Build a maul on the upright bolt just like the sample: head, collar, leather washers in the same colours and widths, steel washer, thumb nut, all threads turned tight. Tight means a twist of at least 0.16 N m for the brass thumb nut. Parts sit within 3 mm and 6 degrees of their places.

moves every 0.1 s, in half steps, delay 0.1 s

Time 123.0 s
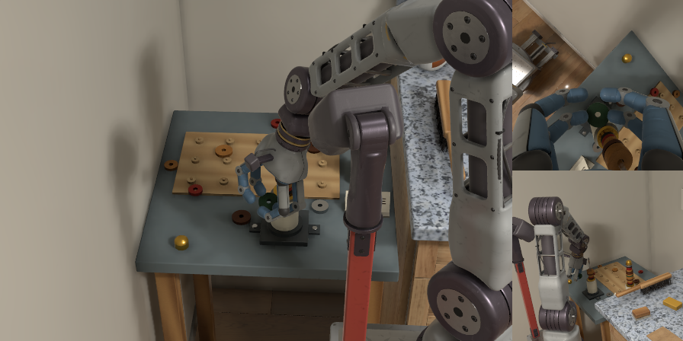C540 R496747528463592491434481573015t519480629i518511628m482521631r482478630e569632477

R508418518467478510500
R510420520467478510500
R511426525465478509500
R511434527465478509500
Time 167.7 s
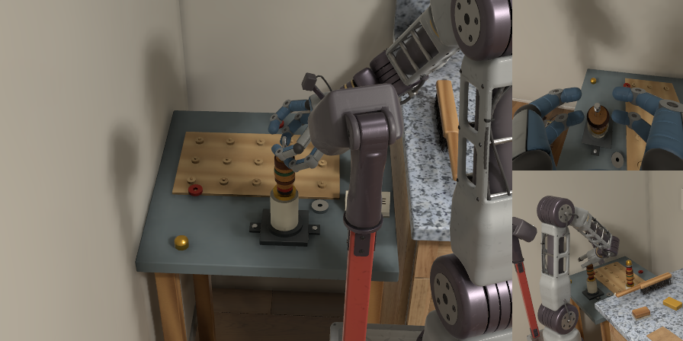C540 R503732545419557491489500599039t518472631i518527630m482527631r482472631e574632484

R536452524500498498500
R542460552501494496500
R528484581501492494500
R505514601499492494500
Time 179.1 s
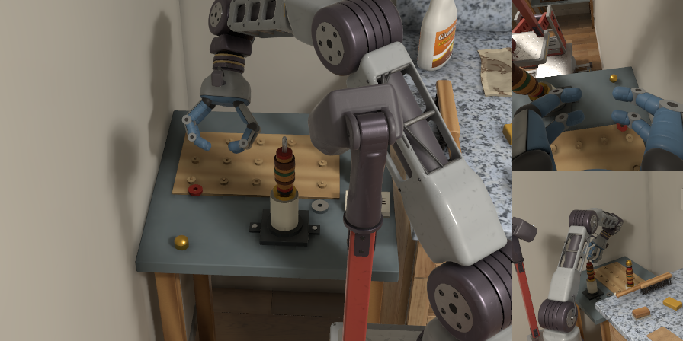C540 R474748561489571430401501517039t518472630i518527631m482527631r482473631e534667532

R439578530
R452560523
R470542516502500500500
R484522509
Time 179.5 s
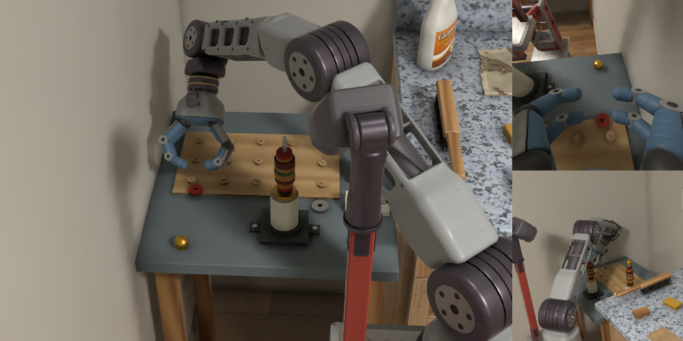C540 R463763566490570430401501515039t518472630i518527631m482527631r482473631e523686540

hold
hold
hold
hold
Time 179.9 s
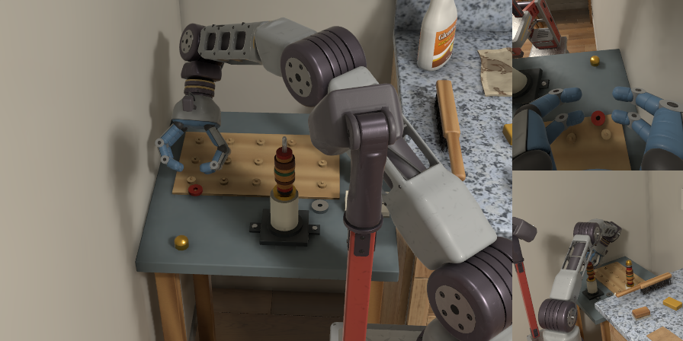C540 R462765567490571430401500515039t518472630i518527631m482527631r482473631e523687540

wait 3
R500514500
R500530500
R500544500
R500546500
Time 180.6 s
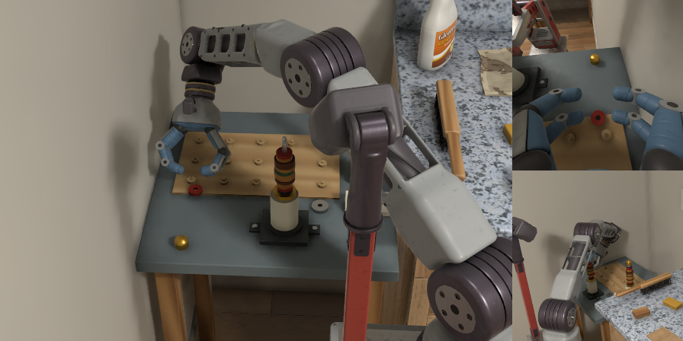C540 R462768567490571430401500515039t518472630i518527631m482527631r482473631e522689541

R500540500
R500532500t500502500i500498500m500498500r500502500
R500520502t500505500i500495500m500495500r500505500
R500512502t500509500i500491500m500492500r500509500
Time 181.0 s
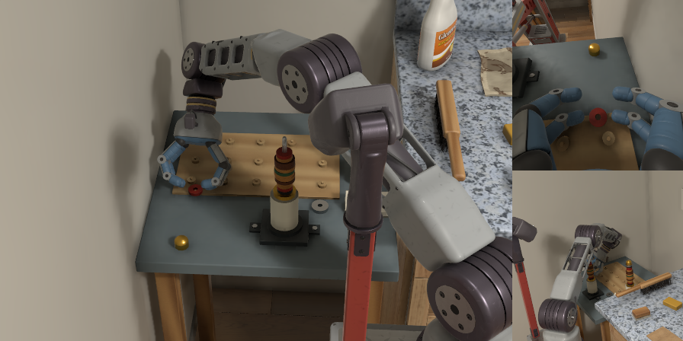C540 R462776567490571430401500515037t518473630i518527631m482527631r482473631e521693543

R500504500t500511500i500489500m500489500r500511500
Ri500488500m500488500r500512500
Rt500506500i500495500m500498500r500502500
Rt500505500i500495500m500501499r500499499
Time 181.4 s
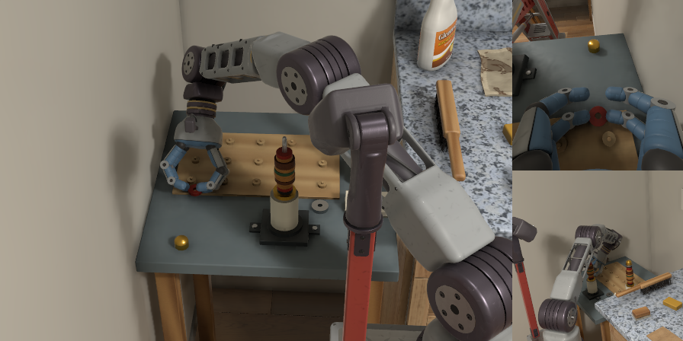C540 R462777567489571430401500515014t519485630i518515631m482519632r482482632e521693543

Rt500495499i500499498m500496497r500505497
R500502500t500495498i500496497m500491496r500509496
Rt500496498i500495497m500490496r500510496
R500498500t500500499i500496498
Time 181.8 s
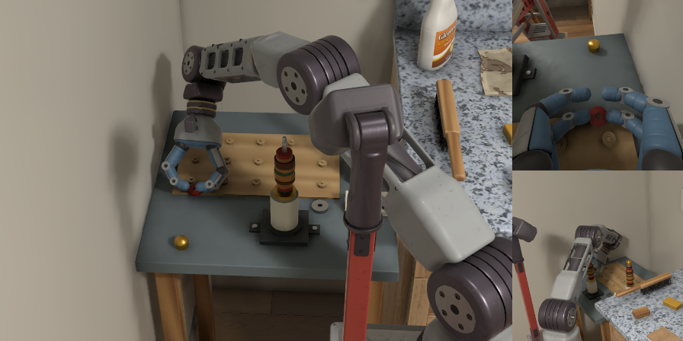C540 R462777567490571430401500515014t518482629i518512629m482519631r482482631e521693543

R500492500r500509496
R500482500
R500472500
R507460495
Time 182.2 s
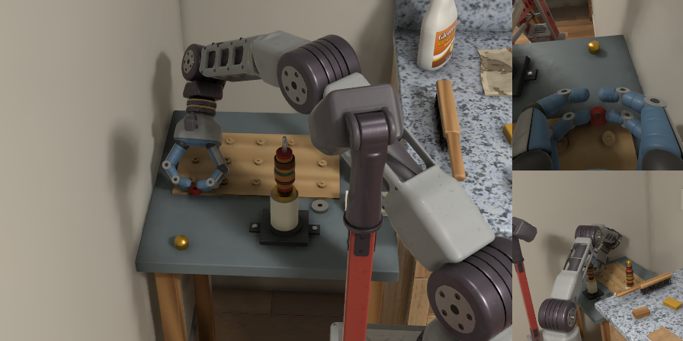C540 R462775567490571430401500515010t518483629i518509627m482518631r482482631e521691542

R519446488
R531428478500498500500
R541412470500496500500
R548404465500494500500
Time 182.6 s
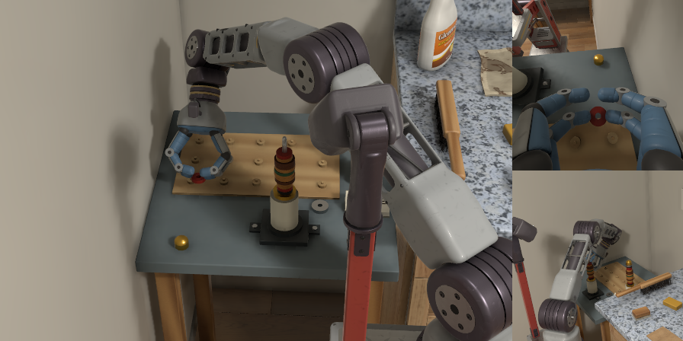C540 R465765564490571430401500515010t518483629i518509627m482518631r482482631e524683539

R553402462
R555404460498496500500
R558406459498496500500
R560412455498494500500
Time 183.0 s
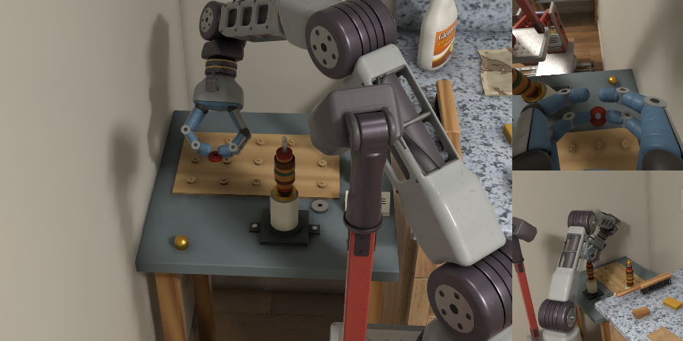C540 R477743556492571430401500512010t518483629i518509627m482518631r482482631e535662527

R563414452
R567420451500496498500
R574428448500494498500
R575442444
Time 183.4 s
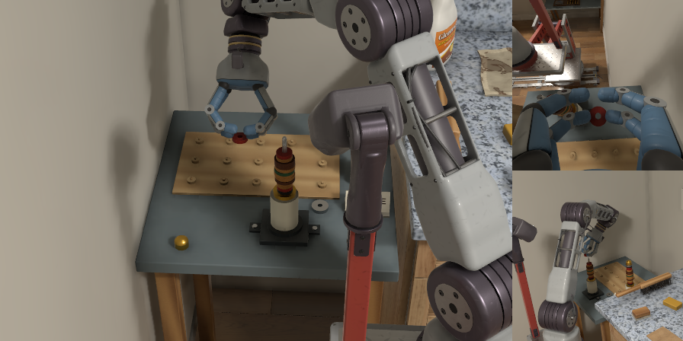C540 R490726546494571430400500509010t518483629i518509627m482518631r482482631e546649515

R573460446498496500500
R560480455
R543498472
R522506484
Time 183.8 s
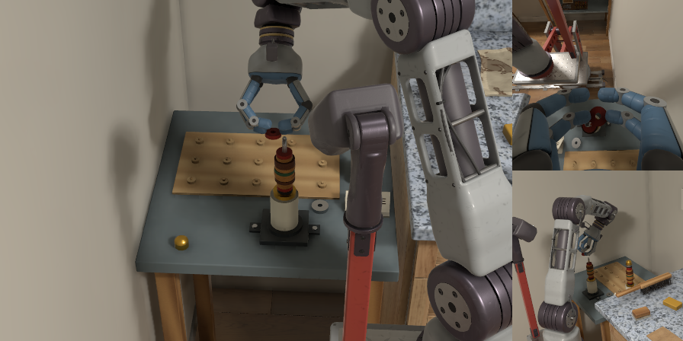C540 R504719536495571429400500507010t518483629i518509627m482518631r482482631e555641505

R509506494
hold
hold
hold
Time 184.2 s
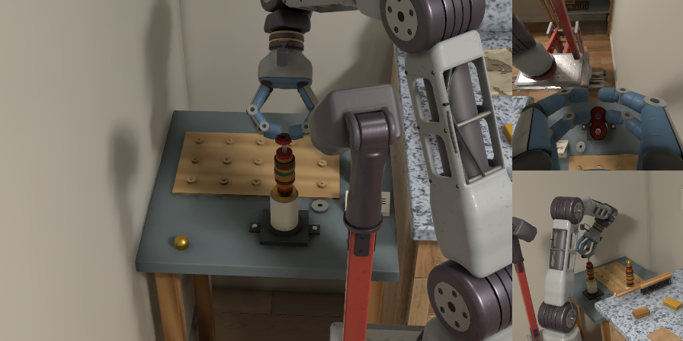C540 R506720535496571429400500506010t518483629i518509627m482518631r482482631e555641505

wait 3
R501500513
R503502527
R502502531
R501504525
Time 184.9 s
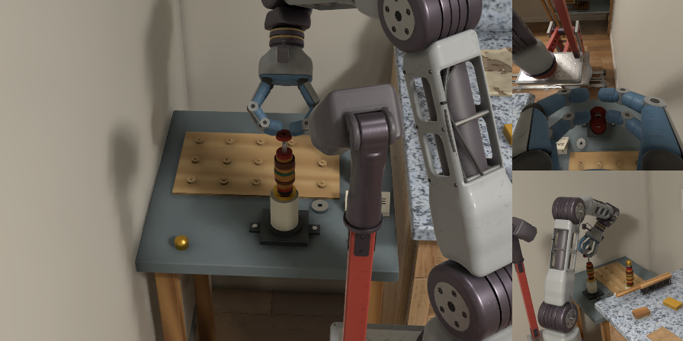C540 R506720539496570429400500507010t518483629i518509627m482518631r482482631e555642508

R501506513
R501512506
R500514500
R500514500
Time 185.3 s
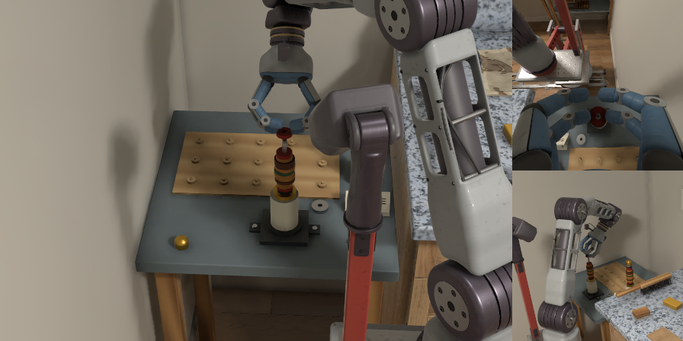C540 R506722541496570429400500506010t518483629i518509627m482518631r482482631e554643509

R500514498
R500516500
R500520500
R500522500
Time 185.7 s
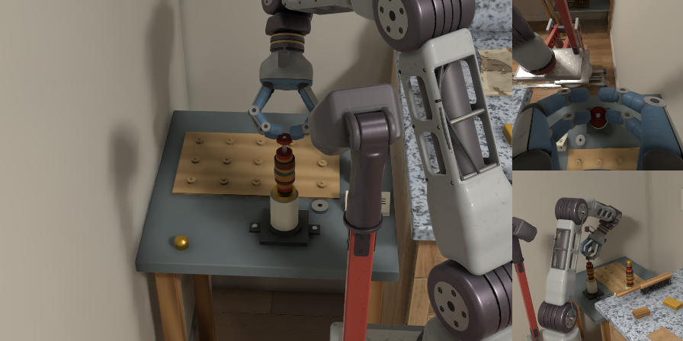C540 R506725541496570429400500506010t518483629i518509627m482518631r482482631e554644510

R500526500
R500526500
R500520500t500498500i500505501m500495497r500505497
R498512500t500493502i500513503m500503499r500497499
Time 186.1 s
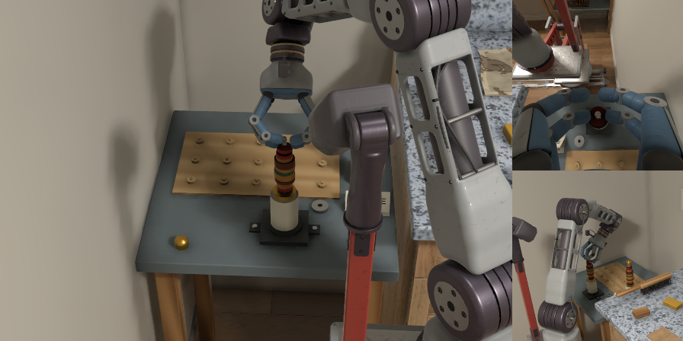C540 R506730541496570429400500506011t518482629i518509627m482518631r482482631e553645512

Rt500490503i500518503m500508500r500491500
R500502500m500510500r500490500
Ri500509501m500508501
Rm500504500
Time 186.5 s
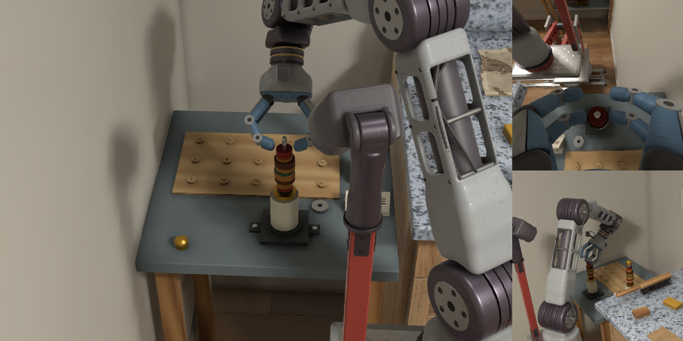C540 R506731541496571429400500506037t519473631i518526630m482527630r482473630e552645512

Rt500500499m500501500r500499500
R500496500t500500499
R500492500
R500482500
R500472500
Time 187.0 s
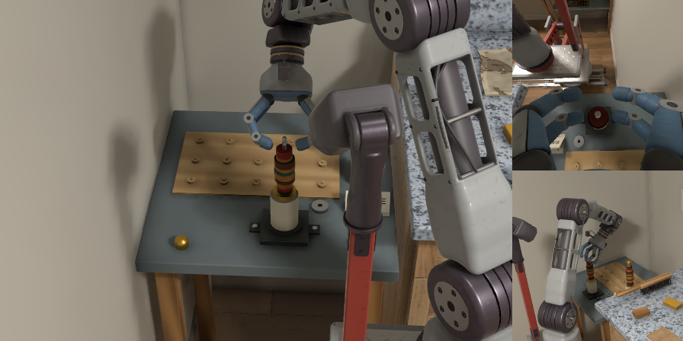C540 R506730541496571429400500506039t519472631i518527630m482528630r482472630e553645511

R506472520500496500500
R516486552500490500500
R530508580500482500500
R543526589500476500500
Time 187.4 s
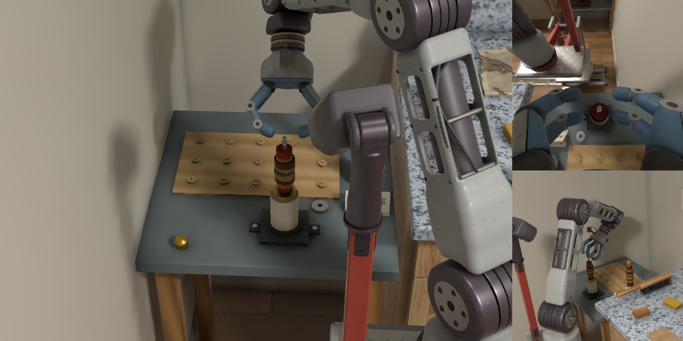C540 R508726545498571429400500503039t519472631i518527630m482528630r482472630e553646513

R551538588500470500500
R554546585500468500500
R557550581500468500500
R559554580500468498500
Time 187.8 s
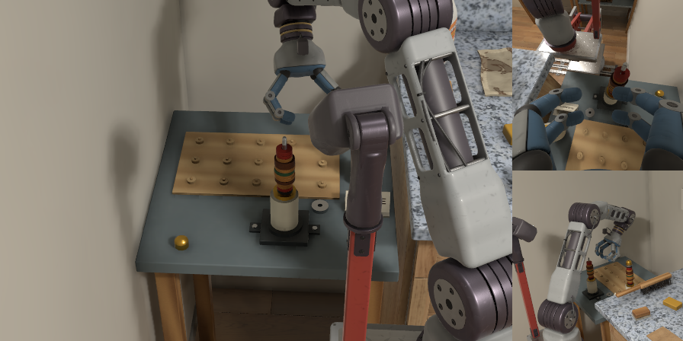C540 R519733565513571430402500482039t519472631i518527630m482528630r482472630e550658530

R560554576500468498500
R558556573502466500500
R560558574502466500500
R560560574500468498500
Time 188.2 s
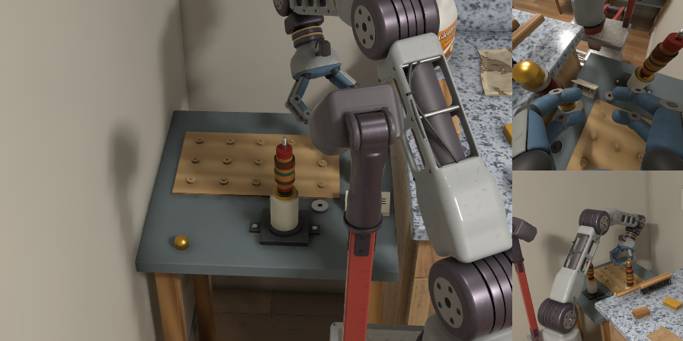C540 R531745581528571435408499460039t519472631i518527630m482528630r482472630e549669541

R561562572500468498500
R559564570502468500500
R556560565502470500500
R551558558500476498500
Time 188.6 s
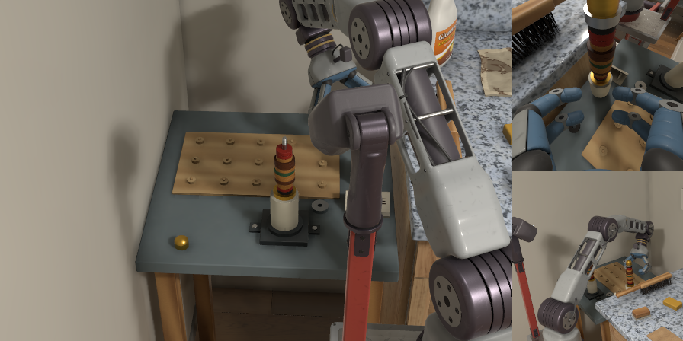C540 R544757595541571442419499441039t519472631i518527630m482528630r482472630e549680550

R538546543500484498500
R525534528
R514518513502498500500
R505508505
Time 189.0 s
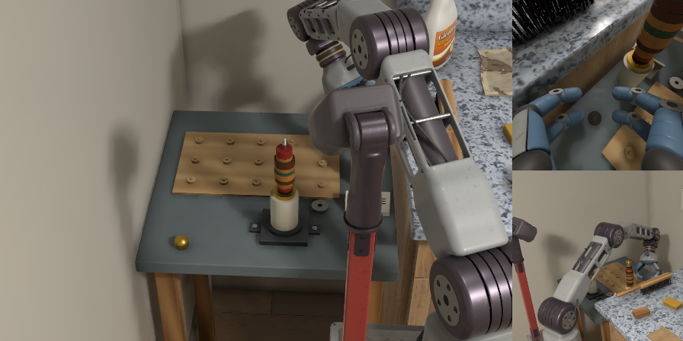C540 R551766604547570446425500434039t519472631i518527630m482528630r482472630e550686554

hold
hold
hold
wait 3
R500514500
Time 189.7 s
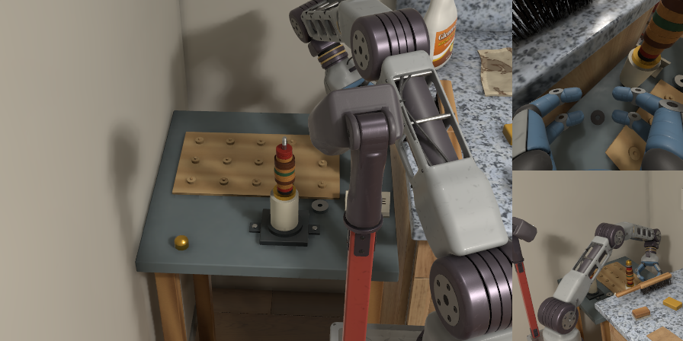C540 R552766604547571447425500434039t519472631i518527630m482528630r482472630e550686554

R502530500
R502544500
R502546500
R500540500
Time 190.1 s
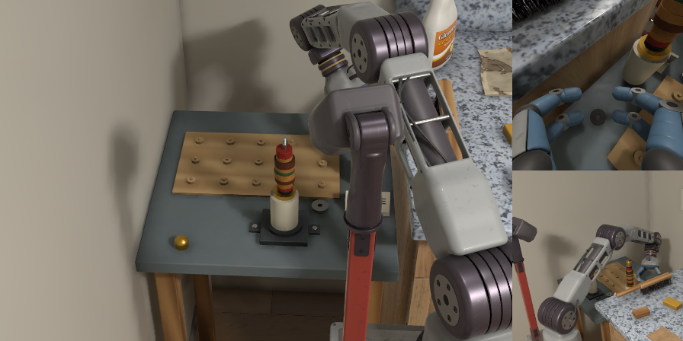C540 R552773604547570447425500434039t519472631i518527630m482528630r482472630e550689556

R500530500t500502500i500498500m500498500r500501500
R500522500t500505500i500495500m500495500r500505500
R500514500t500509500i500492500m500492500r500508500
R500506500t500511500i500489500m500489500r500511500
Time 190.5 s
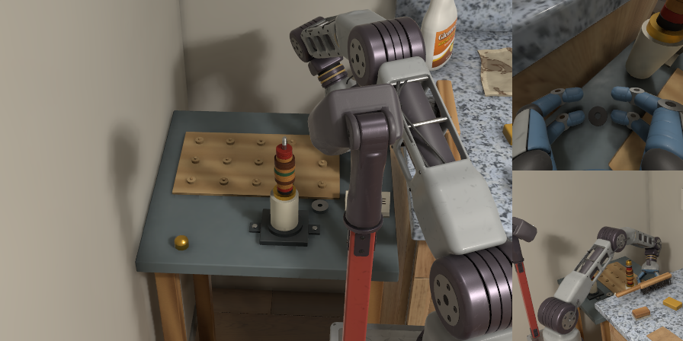C540 R552778604547570447425500434030t519477631i518523630m482524630r482476630e550692557

Ri500488500m500488500r500512500
Rt500506500i500495500m500495500r500507500
Rt500505500i500495500m500501500r500499500
Rt500494500i500499499m500496498r500504498
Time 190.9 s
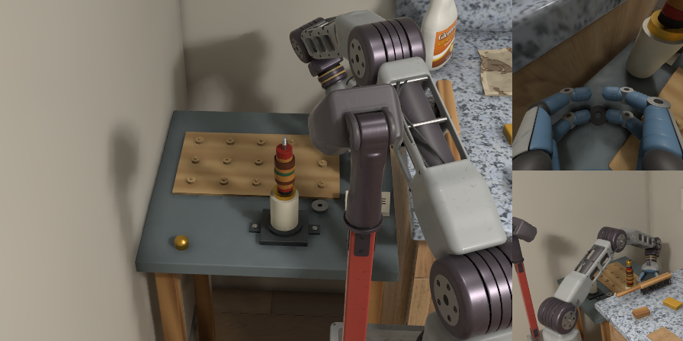C540 R552778604547571447425500434011t519487631i518514631m482519632r482481632e550692557

Rt500495498i500496497m500492496r500507496
Rt500497498i500495497m500490496r500509496
R500498500t500501498m500490495r500509496
R500492500
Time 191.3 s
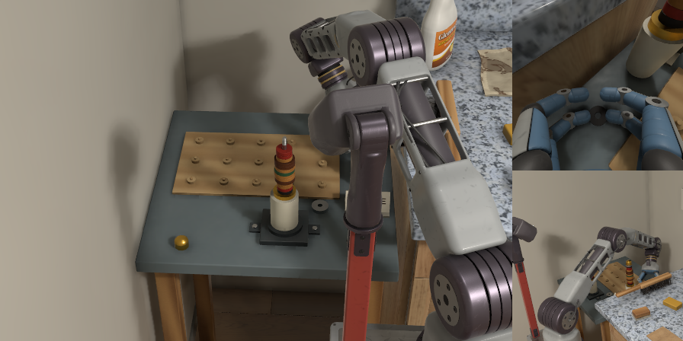C540 R552778604547571447425500434011t518483629i518509628m482518631r482482631e550692557

R500484500
R500474500m500491496
R495470493
R485474476
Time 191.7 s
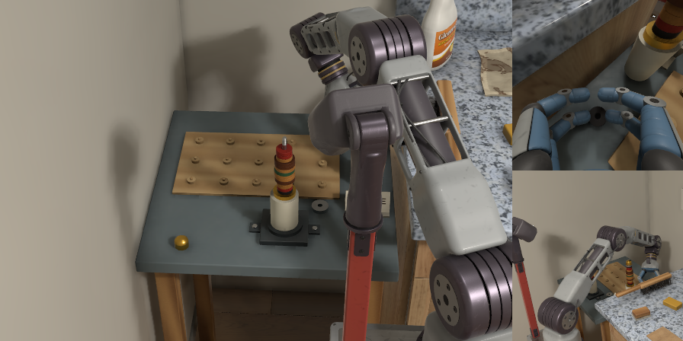C540 R552774604547571447425500434009t518483628i518508628m482518631r482482631e550689556

R473478462
R466474450
R462468447
R460464445
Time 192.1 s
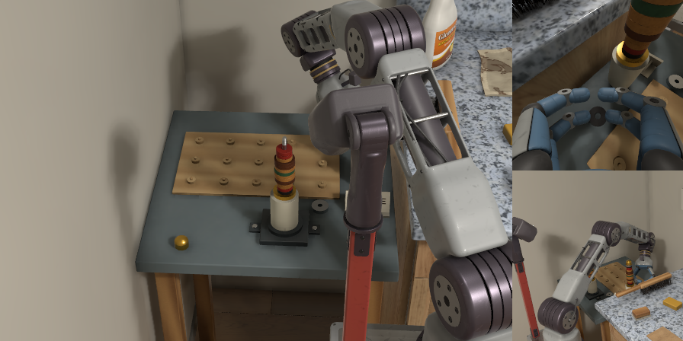C540 R546769596547571447425500434009t518483628i518508628m482518631r482482631e548683552

R462462447
R462458447
R464456449500504500500
R464454449500510500500
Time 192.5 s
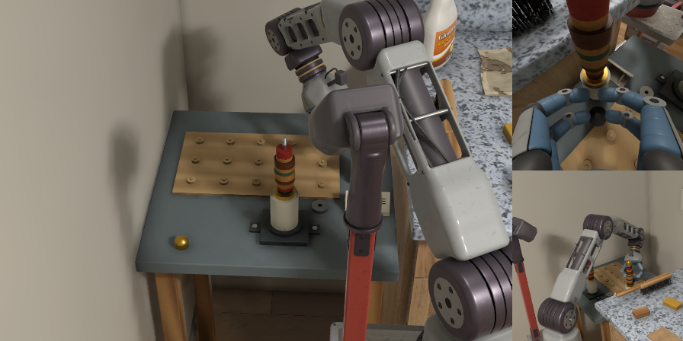C540 R538760583547571447425500434009t518483628i518508628m482518631r482482631e544671541

R465452452500520500500
R465452452500530502500
R465450452498536502500
R465448454498538500500
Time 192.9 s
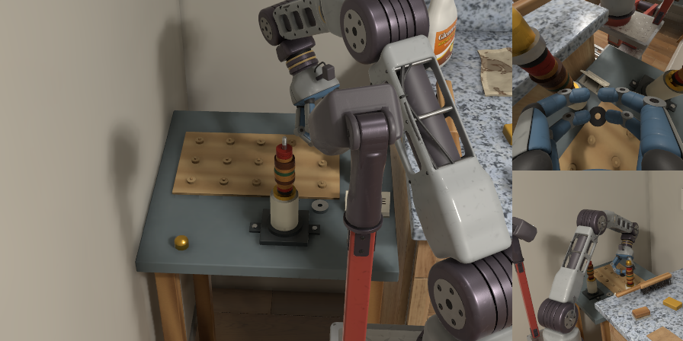C540 R530750573536571440414500449009t518483628i518508628m482518631r482482631e546664535

R467446454498540500500
R469446455500540500500
R468446457500540502500
R466446458500538502500
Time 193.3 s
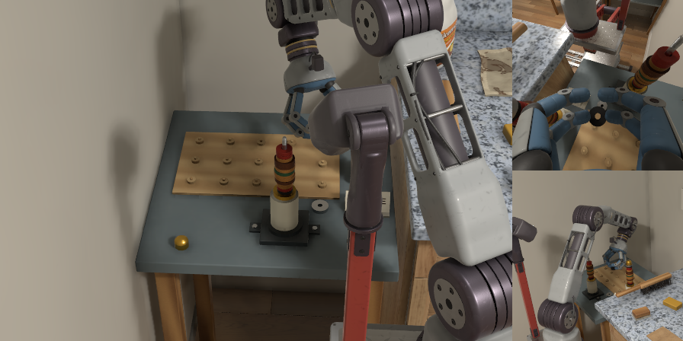C540 R524741565521571433404501471009t518483628i518508628m482518631r482482631e548659531

R468444459500538502500
R468442457500538500500
R470442459498538500500
R468444459498538500500
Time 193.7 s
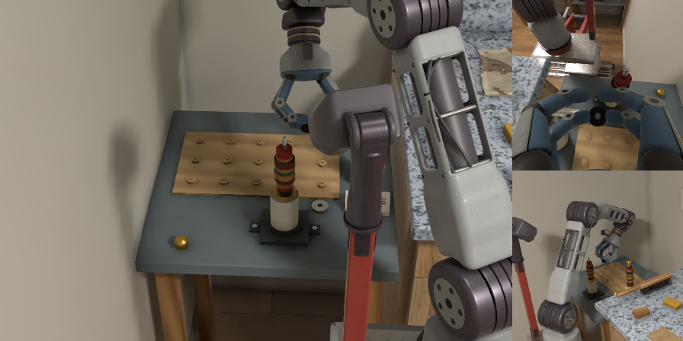C540 R516728555500571430400500501009t518483628i518508628m482518631r482482631e554649520

R467444460500538502500
R468444459500540502500
R468446459500540500500
R466446456500538500500
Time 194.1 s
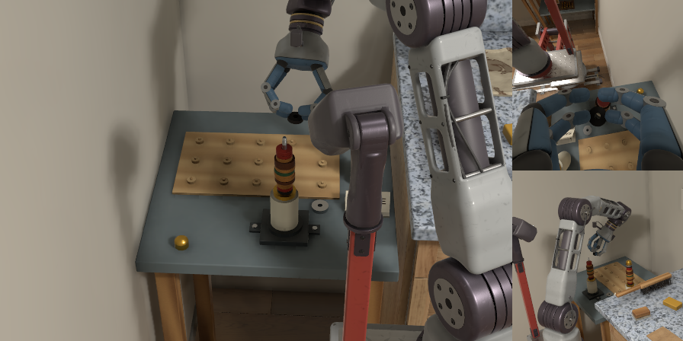C540 R509717547481571432404500528009t518483628i518508628m482518631r482482631e559642508

R464458456500538500500
R464484456500538502500
R469512461500538502500
R481536476500538502500
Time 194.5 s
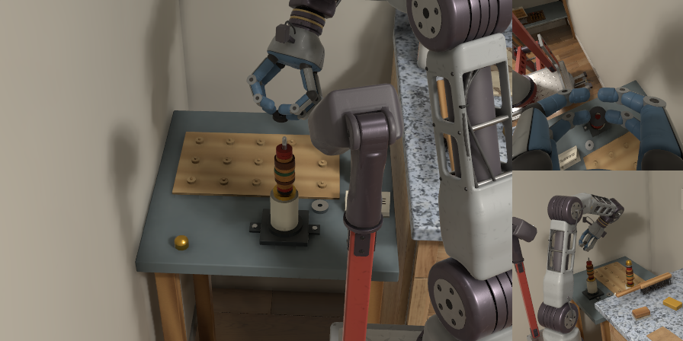C540 R502712539465571439413500549009t518483628i518508628m482518631r482482631e563637499

R491544492500536500500
R498536502500528500500
R500520502500518500500
R500510500
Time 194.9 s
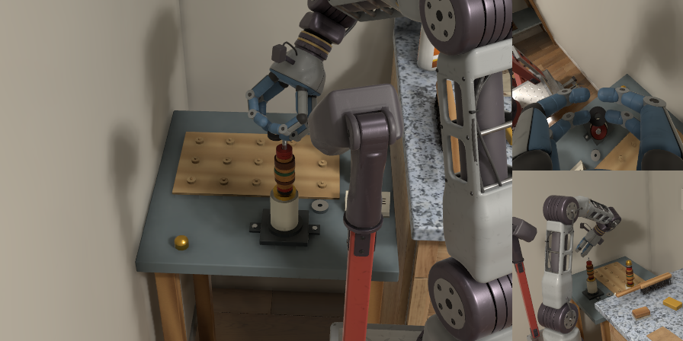C540 R500720538452571448427500568009t518483628i518508628m482518631r482482631e567635493

hold
hold
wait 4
R508500512
R516500522
